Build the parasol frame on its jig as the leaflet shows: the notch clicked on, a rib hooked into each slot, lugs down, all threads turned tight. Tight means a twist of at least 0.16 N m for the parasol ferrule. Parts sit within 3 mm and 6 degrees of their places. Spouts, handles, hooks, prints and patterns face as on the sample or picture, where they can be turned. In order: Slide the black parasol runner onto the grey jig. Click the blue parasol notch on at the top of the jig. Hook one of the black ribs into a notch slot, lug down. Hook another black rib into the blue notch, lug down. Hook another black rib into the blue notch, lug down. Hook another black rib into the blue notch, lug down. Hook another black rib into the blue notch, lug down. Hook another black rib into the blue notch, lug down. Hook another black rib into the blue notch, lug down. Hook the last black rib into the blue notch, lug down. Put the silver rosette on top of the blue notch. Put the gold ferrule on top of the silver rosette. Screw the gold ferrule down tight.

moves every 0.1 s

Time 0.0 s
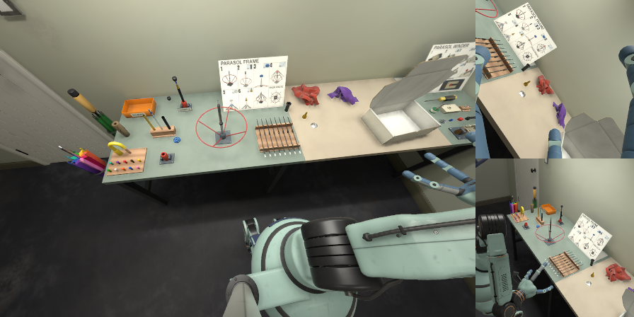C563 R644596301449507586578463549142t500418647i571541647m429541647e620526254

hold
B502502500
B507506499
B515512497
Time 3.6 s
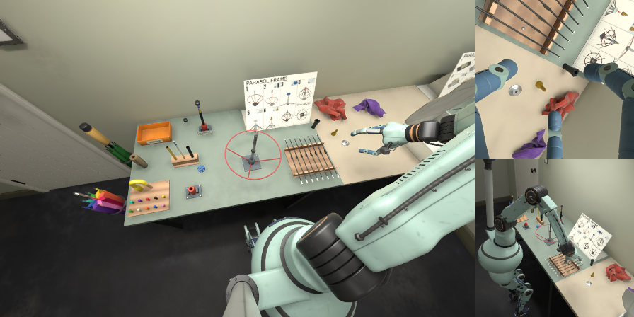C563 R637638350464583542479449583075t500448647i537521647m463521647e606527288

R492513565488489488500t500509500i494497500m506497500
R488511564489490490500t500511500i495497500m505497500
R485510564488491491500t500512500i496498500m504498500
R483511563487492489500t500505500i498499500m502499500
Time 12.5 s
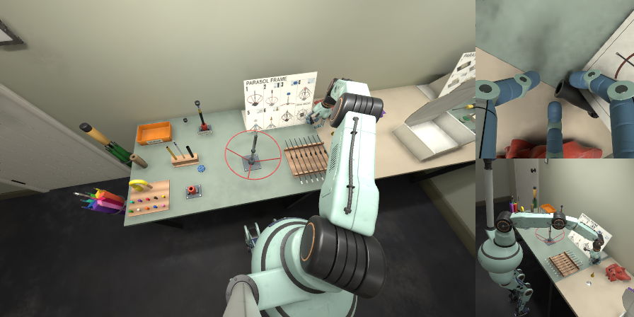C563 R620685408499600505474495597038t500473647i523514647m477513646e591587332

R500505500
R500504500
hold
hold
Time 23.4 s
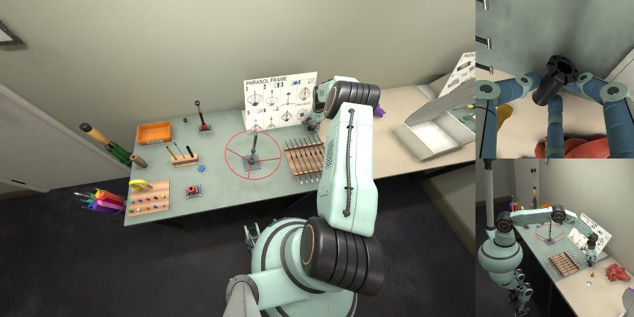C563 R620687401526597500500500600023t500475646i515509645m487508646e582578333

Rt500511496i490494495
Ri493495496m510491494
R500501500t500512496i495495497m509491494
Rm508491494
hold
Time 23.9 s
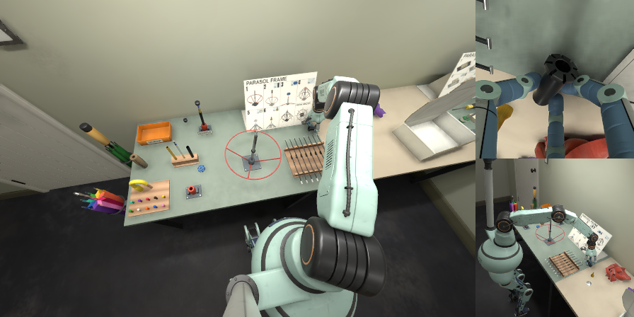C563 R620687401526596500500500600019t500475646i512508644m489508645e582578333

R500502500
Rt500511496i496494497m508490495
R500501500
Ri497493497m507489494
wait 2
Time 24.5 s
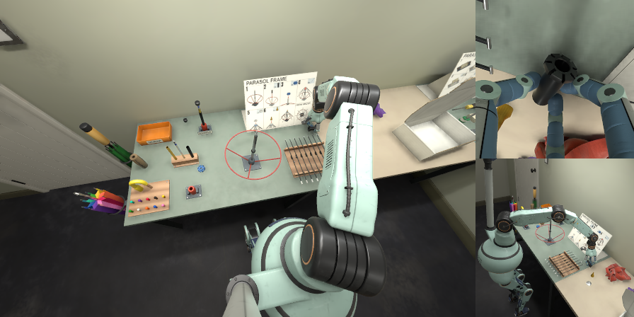C563 R620687401526596500500500600019t500475647i512507644m489507645e582578333

R500497500t500517492i492491494m511486491
R500491500t500518492i491490494m512486491
R500481501m512485491
R498472500500500501500t500517492
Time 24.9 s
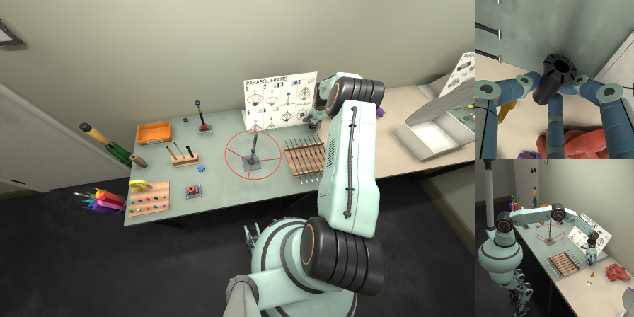C563 R620681401526597500500500600018t500475646i511507644m490507645e582575332

R492460496498499503500
R483451490495499505500
R470454483492499509500
R459462477489498512500i493491495m510485490
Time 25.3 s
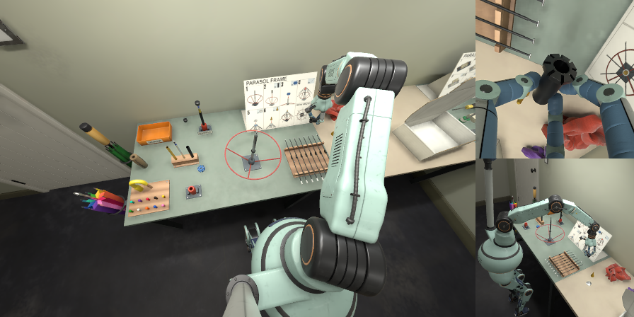C563 R610662395516598492497508600018t500474646i511507644m490507645e579560328

R452470473487497515500
R449477472487496517500
R447480472487496518500
R447480472488496518500t500518492i494491495m510484491
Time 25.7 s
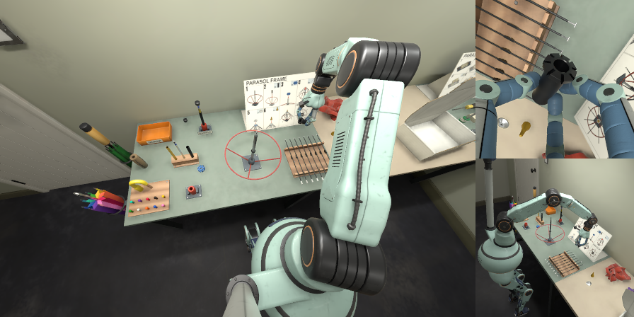C563 R587652382494597475487524596018t500474646i511507644m490507645e574550325

R447478472489495519500
R448476473489494520500
R450473474490494521500i495491496m509484491
R451471474490494521500
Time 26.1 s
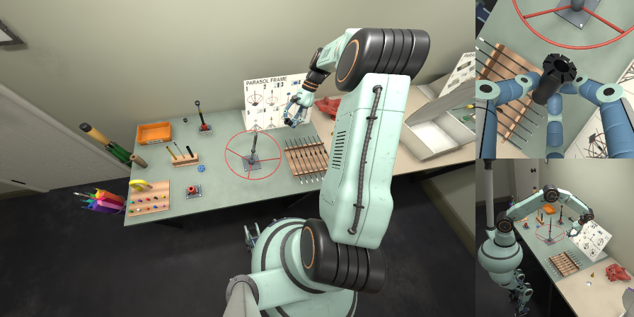C563 R564640370470586460471532590018t500474646i512507644m489506645e569544322

R452468475491494521500
R454466476492494522500
R455463475492494523500
R458462476493494523500
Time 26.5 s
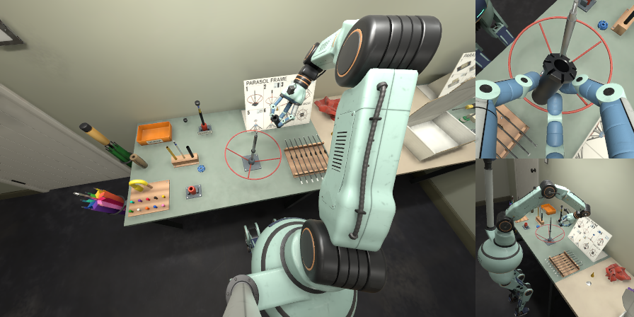C563 R544624358450568447452529583018t500474646i512507644m489506645e565538318

R459460476493493524500i496490496
R460459476494493526500
R465467478495494525500
R471478480495495523500
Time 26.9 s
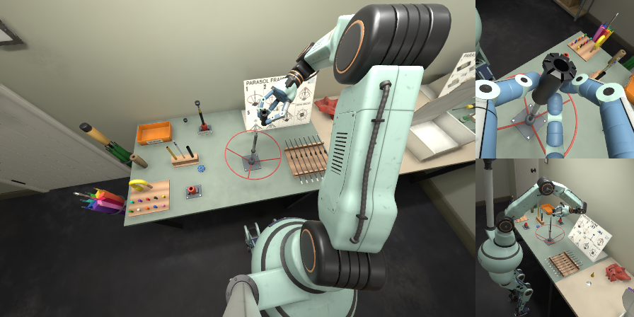C563 R528608348435543437436515576018t500474646i512506644m490506645e562534315

R482496487496497516500
R491511493498498509500
R496511497t500519491i497490496m509485492
hold
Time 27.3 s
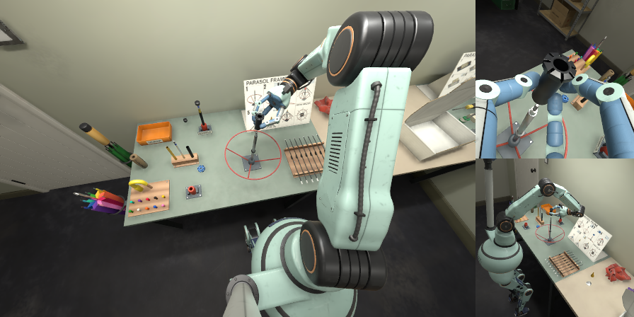C563 R524610345433533434433509573018t500474646i512506644m490506645e561537317

hold
hold
R500503501
R500505501
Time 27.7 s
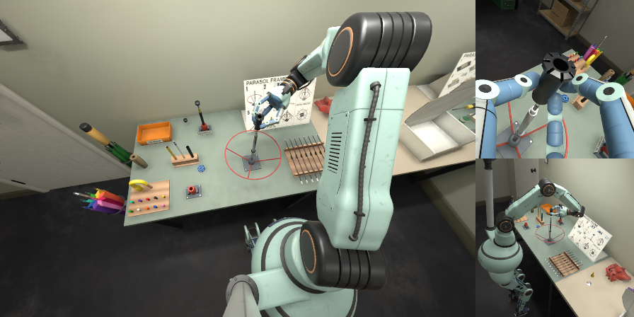C563 R524611345433534434433509573018t500474646i513506644m490506645e561537318

R500506501501500499500
R500505501
R500505501
R500505501
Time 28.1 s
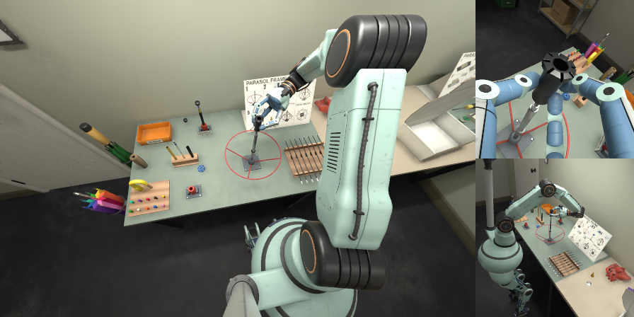C563 R524613345433535434433509574018t500474646i513506644m490506645e561538319

R500506500
R499506500
R499506500
R500506500
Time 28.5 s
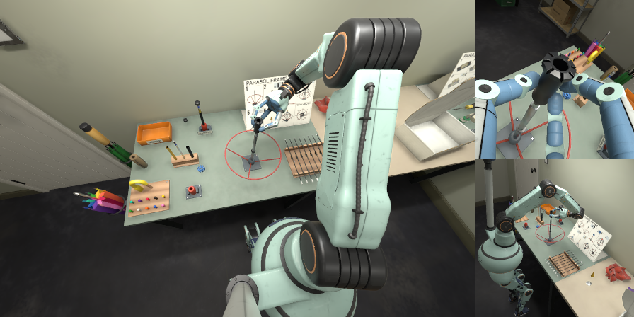C563 R523616345433535434433509574019t500474646i513506644m490506645e560540320

R500505500
R500505500
R500505500
R500506500
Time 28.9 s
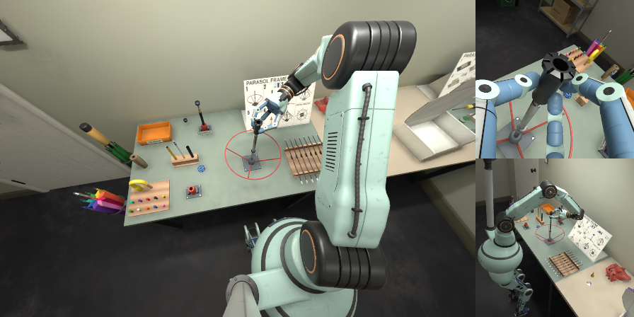C563 R523618345433535434433509574019t500474646i513506644m490506645e561541320

R500506500
R500505500
R500505500
R500506500
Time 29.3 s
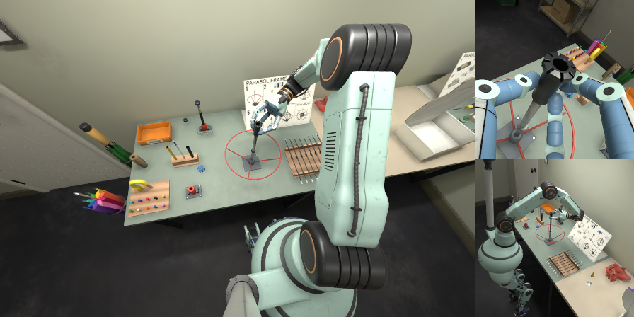C563 R523621345433535434433509574019t500474646i513506644m490506645e561542321

R500506500
R500506500
R500505500
R500504500
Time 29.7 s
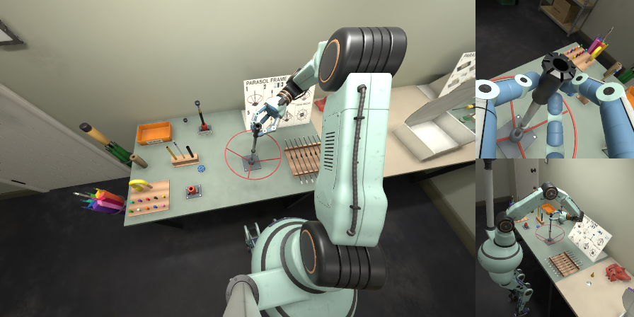C563 R523623345433535434433509574019t500474646i513506644m490506645e561544322

R500503500
hold
hold
R500511500
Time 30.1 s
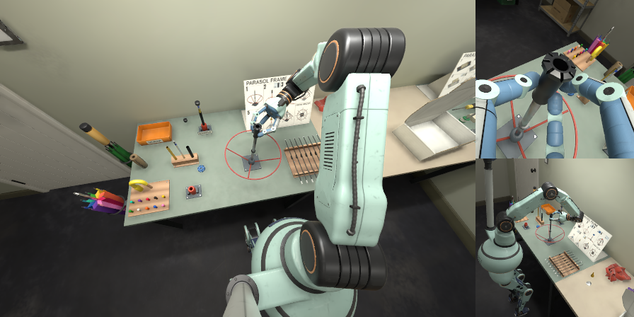C563 R523624346433535435433509574019t500474646i513506644m490506645e561544323

R500523500
R500528501
R500528501
R500527500t500520491m507485492
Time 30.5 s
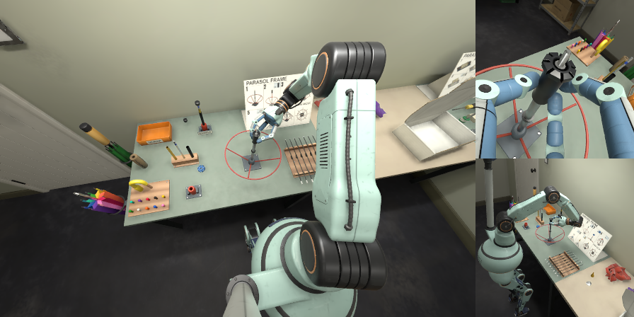C563 R523636346433534434433509574019t500474646i513506644m490506645e561551327

R500528500
R500527500
R500526500
R500522500
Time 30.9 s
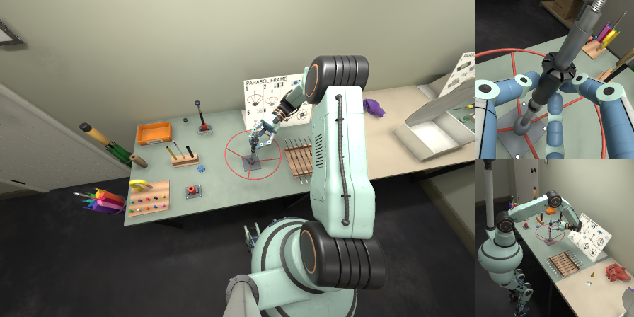C563 R523648346433534434433509574019t500474646i513506644m490506645e561560331

R500515500
R500511500
R500508500
R500504500
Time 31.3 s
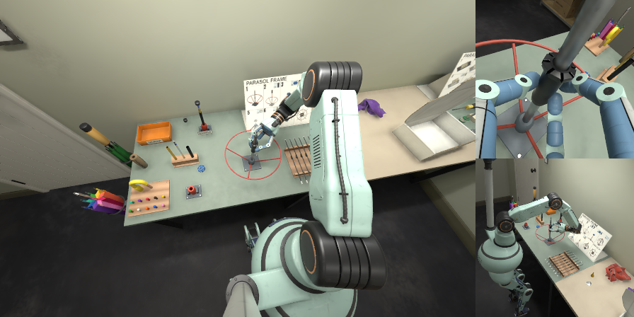C563 R523653346433535434433509574019t500474646i513506644m490506645e561564332

R500501500
hold
hold
Rt500515494i496494498m508492495
Rt500505498i499498499m502496498
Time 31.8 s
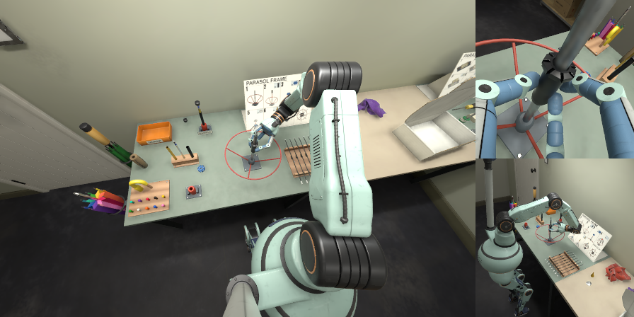C563 R523653346433535434433509574019t500474646i513506645m490507645e561564332

Rt500499500i501500500m499500500
R499501501t500497500i503501500m497501500
Rt500495500i505502500m495502500
R500500500t500488500i517510501m480510501
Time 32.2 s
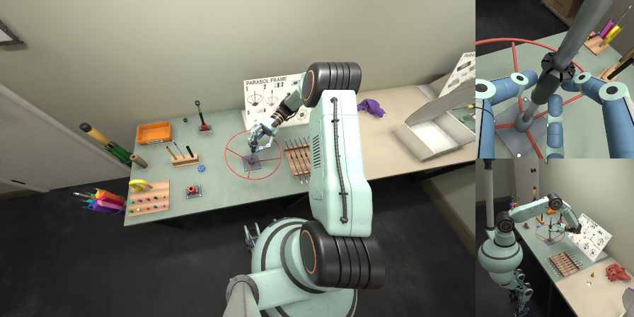C563 R523653346433535434433509574028t500469646i517508645m486508645e561564332

Ri515510501m482509501
Rt500496500i511508501m487507501
Rt500504500
Ri501501501
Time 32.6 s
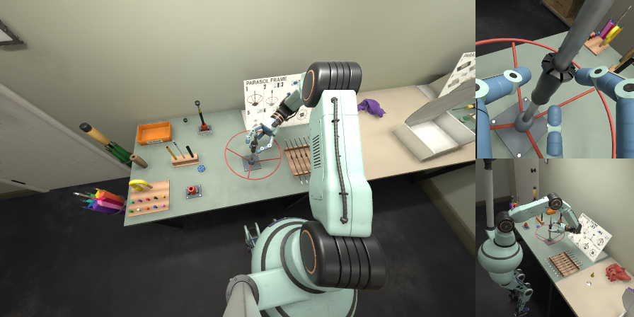C563 R523653346433535435433509574053t500463646i530517646m471517646e561564332

hold
hold
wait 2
R507499507t500499500i502501500m498501500
R514497514
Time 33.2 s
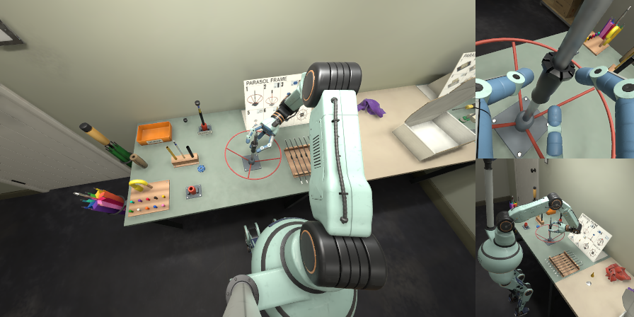C563 R524653347433535434433509574053t500465646i530517647m470517647e562565333

R517496516
R517494516t500499500
R519484519
R522473522
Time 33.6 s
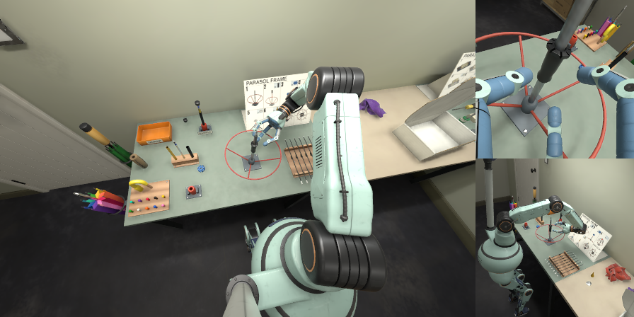C563 R532649355433535435433509574056t500464647i532518647m469518647e566568333

R526464522501500499500
R529461519
R525465513501501499500
R519473507501501498500
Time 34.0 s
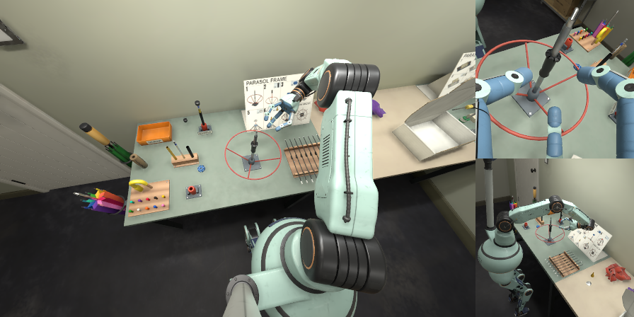C563 R544633363433537436434509574056t500464647i532518647m469518647e572564331

R510485502
R504495500
hold
hold
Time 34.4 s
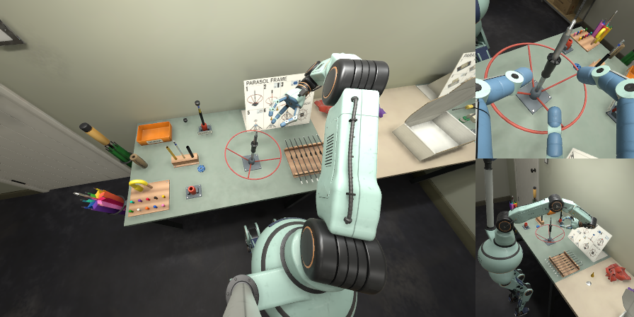C563 R547629364433538436434510574056t500464647i532518647m469518647e573562330

hold
Rt500493502i505503502m494504502
Rt500480504i518511504m482511504
Rt500467503i531518502m469518502
Rt500462498i533519498m467519498
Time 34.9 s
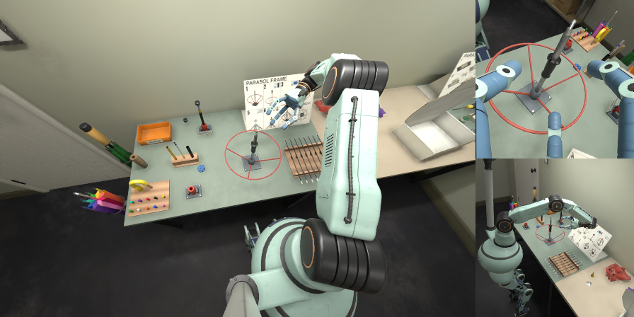C563 R547629364434538436434510574095t500444651i548528651m452528651e573562330

Rt500475496i523513496
Rt500487496
hold
hold
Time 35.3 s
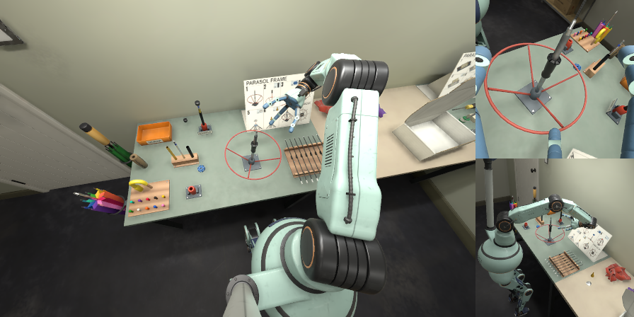C563 R547629364434538436434510574142t500419647i570540647m430540647e573562330

hold
R485503504508502500500t500506501i495497500m505497500
R469507509516504499500t500514500i490494499m510494499
R455509513523505497500i491495499m509495499
